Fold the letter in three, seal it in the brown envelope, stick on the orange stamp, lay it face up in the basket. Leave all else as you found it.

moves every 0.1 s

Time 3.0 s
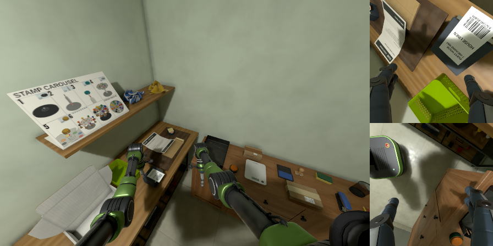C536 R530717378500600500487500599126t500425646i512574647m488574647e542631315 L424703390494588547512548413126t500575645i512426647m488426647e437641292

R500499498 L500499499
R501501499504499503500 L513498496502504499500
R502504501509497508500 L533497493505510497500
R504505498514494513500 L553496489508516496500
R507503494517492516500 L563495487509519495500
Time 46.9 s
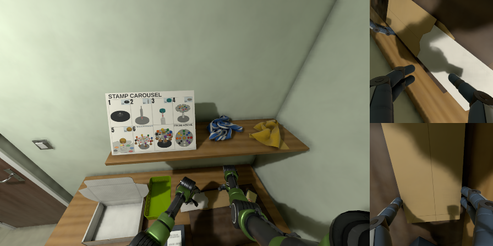C536 R579745354500600501486499599113t500434645i512564647m488564647e563651294 L515735350543583536436556447065t500542645i512460647m488460647e465656266

L438498492t500499500
L445503492
L457507494
L473506496
hold
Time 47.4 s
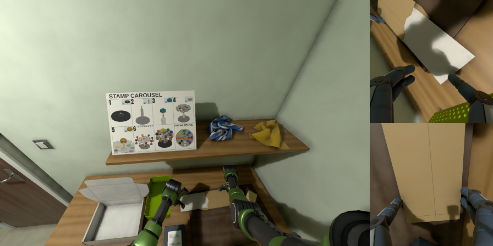C536 R579745354500600501485499599113t500434645i512564647m488564647e564651294 L498736348543583536436556447065t500542646i512460647m488460647e456661258

L495501498
hold
hold
L499499499
L497502498500499500500
L494507495500498500500
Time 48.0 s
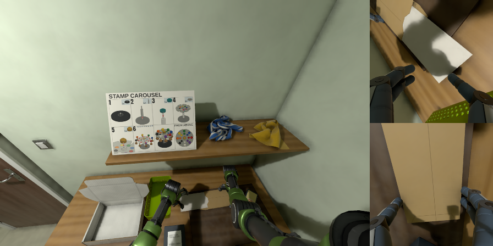C536 R579745354500600501485499599113t500434645i512564647m488564647e563651294 L497736348542583536436556447065t500542646i512460647m488460647e455661257

R495500498500500500500 L496509493500497500500
R487500497 L504507495
R480500496 L513503499
R475500495 L519501501
R474500495 L521500502
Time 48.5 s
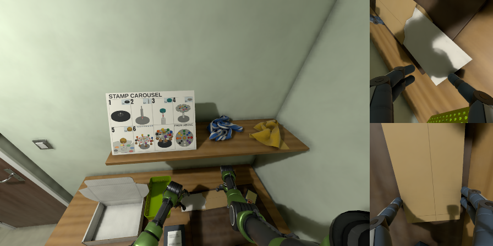C536 R575745354500600501485499599113t500434645i512564647m488564647e561652293 L499739347542583537438556445065t500542646i512460647m488460647e456661258

R474500495 L520500502
R473500495 L520499502
R473500495 L520499502
R475500495 L518498501
R479500495 L515497501
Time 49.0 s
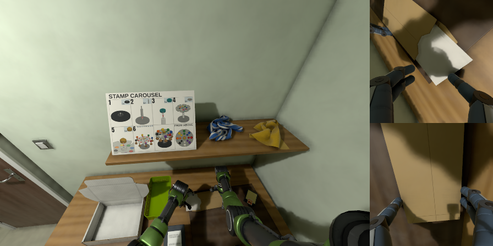C536 R564745352500600501485499599113t500435645i512564647m488564647e558654290 L508739348541583537438556445065t500542646i512460647m488460647e460659261

R483501496 L512496501
R486501496 L508496501
R489501497 L507496500
R490501497 L506497500
R491501497 L506498500
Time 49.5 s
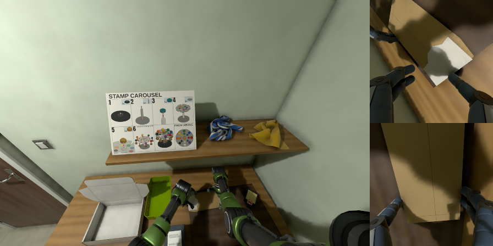C536 R560745351500600501485499599113t500434645i512564647m488564647e556654289 L512738348541583537438556445065t500542646i512460647m488460647e462658263

R491501497 L505500500
R491500497 L506501500
R490500497 L506502500
R489500497 L507502500
R488501497 L507501500
